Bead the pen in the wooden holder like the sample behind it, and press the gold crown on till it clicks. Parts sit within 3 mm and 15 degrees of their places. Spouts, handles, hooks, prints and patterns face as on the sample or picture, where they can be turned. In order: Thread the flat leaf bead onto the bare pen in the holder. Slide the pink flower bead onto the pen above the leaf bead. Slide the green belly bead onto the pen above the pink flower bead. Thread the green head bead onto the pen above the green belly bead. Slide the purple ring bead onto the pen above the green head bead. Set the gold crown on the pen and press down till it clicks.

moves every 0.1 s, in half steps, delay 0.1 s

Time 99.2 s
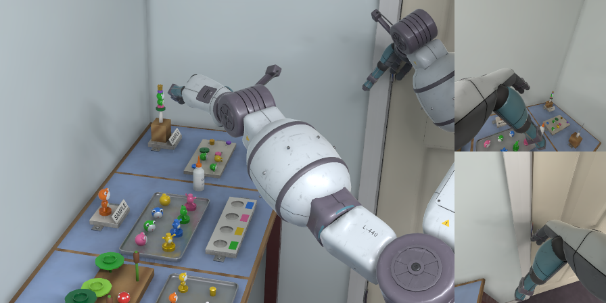C527 R601678717463587533566500575119t521486652i530630654m506630655e674714644 L491657619512563576587530461119t521513652i530370654m506370654e569664475

hold
B500501500
B501504501
B502508502
B504513502
B505517502
B506521503
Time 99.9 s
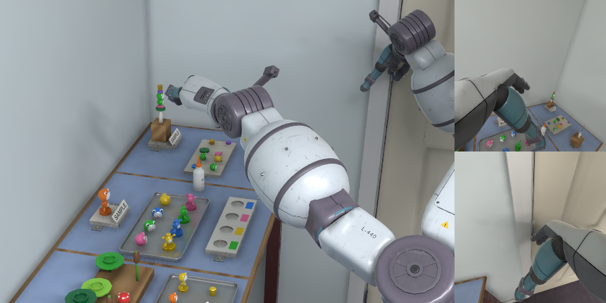C527 R599678715462587533566500575119t521486652i530630654m506630655e672714642 L489657616512564576587530462119t521513652i530370654m506370654e567664473

B506525504
B507528505
B508530506
B509533506
B510535506
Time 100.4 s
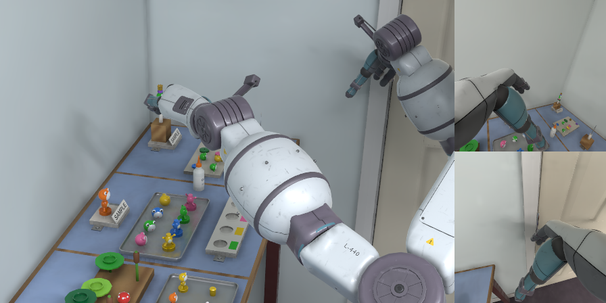C527 R587678704462587532565500576119t521486652i530630654m506630655e661714632 L479657603510563577588530463119t521513652i530370654m506370654e559664461

B510537506
B510538506
B510538506
B510538507
B510539507
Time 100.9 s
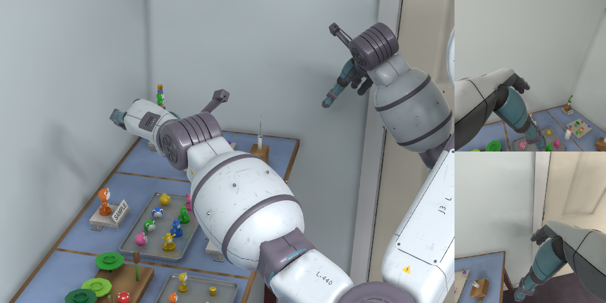C527 R570678687461587532563500577119t521486652i530630654m506630655e646714617 L464658585509563577589530465119t521513652i530370654m506370654e548664444

B510538506
B510537506
B509535506
B509533506
B508530505
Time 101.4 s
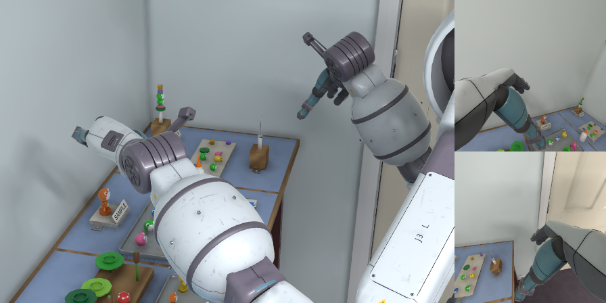C527 R553678670461587531561500579119t521486652i530630654m506630655e631714602 L450658565507563577590530467119t521513652i530370654m506370654e537664427

B507527505
B506523504
B506520503
B505517503
B504513502
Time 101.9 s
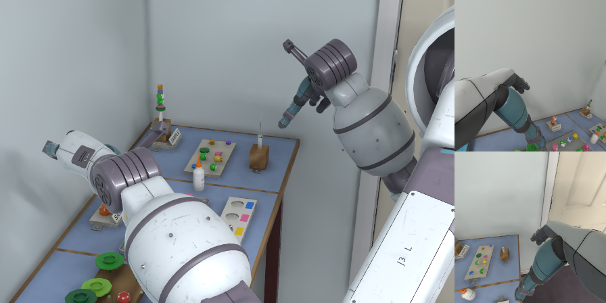C527 R542678658460587530560500580119t521486652i530630654m506630655e621714591 L440658551506563577590530469119t521513652i530370654m506370654e530664415

B502508501
hold
hold
hold
hold
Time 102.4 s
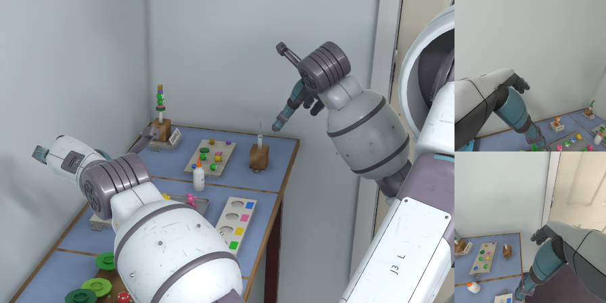C527 R539678655460587530560500580119t521486652i530630654m506630655e618714589 L438658548506563577590530469119t521513652i530370654m506370654e528664411

hold
hold
hold
hold
hold
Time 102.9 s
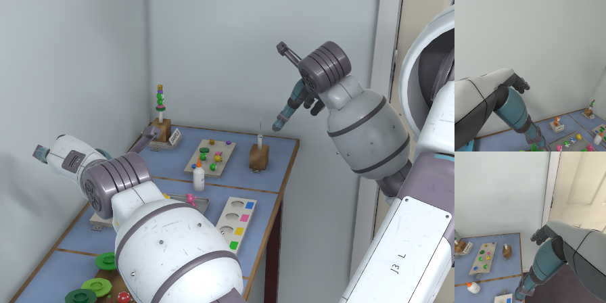C527 R539678655460587530560500580119t521486652i530630654m506630655e618714589 L438658548505563577590530469119t521513652i530370654m506370654e528664411

Ri499500500m500497500
Ri497500500m500476497
Ri494500499m501442479
Ri493500499m502432450
Rm502452445
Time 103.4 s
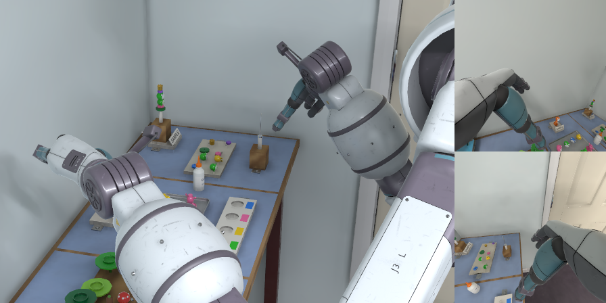C527 R539678655460587530560500580109t521486652i527629653m506602650e618714589 L438658548505563577590530469119t521513652i530370654m506370654e528664411

Rm502481461
hold
Rm501500495
Rm500500498
hold
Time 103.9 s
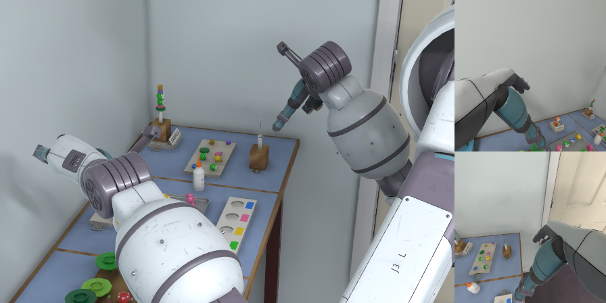C527 R539678655460587530560500580085t521486652i522629653m509554593e618714589 L438658548505563577590530469119t521513652i530370654m506370654e528664411

R501500504502500500500
R500498512506500499500
R500498522511498498500
R500496533515498497500
R501494541519498497500e524500525
R502490549523496496500e530500528
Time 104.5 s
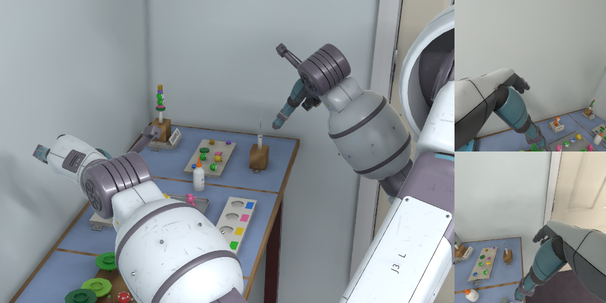C527 R539677660461585536559493580085t521486652i522629653m508554593e621714592 L438658548505563577590530469119t521513652i530370654m506370654e528664411

R501488555527494495500e538498535
R499484563531494495500e545496544
R498480567534492494500e550494549
R496478568536488492500e555492554
R494472568540486491500e561488557
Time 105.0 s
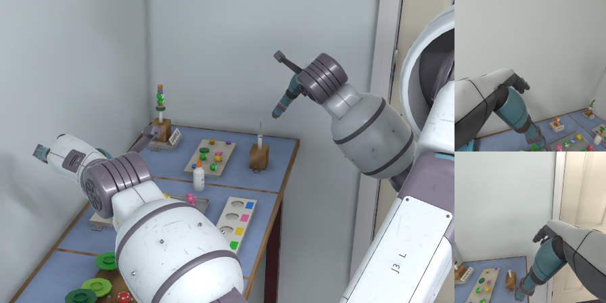C527 R539673676463576554554470579085t521486652i522629653m508554593e631714603 L438657548505563577590530469119t521513652i530370654m506370654e528664411

R491470565542484491500e564484562
R487466563543482489500e566480566
R483468560543478485500e569474567
R478466555545474486500e569468569
R473468548546472484500e571464571
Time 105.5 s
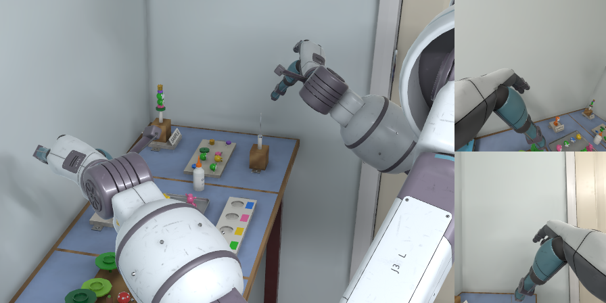C527 R536664694460556573537437569085t521486652i522629653m508554593e646709620 L438658548505563577590530469119t521513652i530370654m506370654e528664411

R470474542544470481500e568458573
R467476535542470479500e564452572
R465484528539468476500e563448572
R464492520537466474500e561444572
R465500516535464472500e559442569
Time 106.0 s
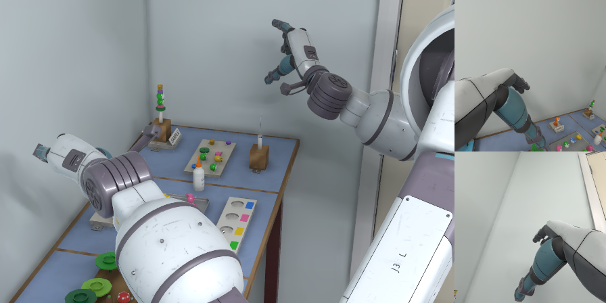C527 R527656705448535578507411544085t521486652i522629653m508554593e662698639 L438657548505563577590530469119t521513652i530370654m506370654e528664411

R468504511533464471500e553438566
R470512507530466471500e548436563
R473516505528466470500e542436560
R477526504524468470500e537436555
R483530503519470471500e532438550
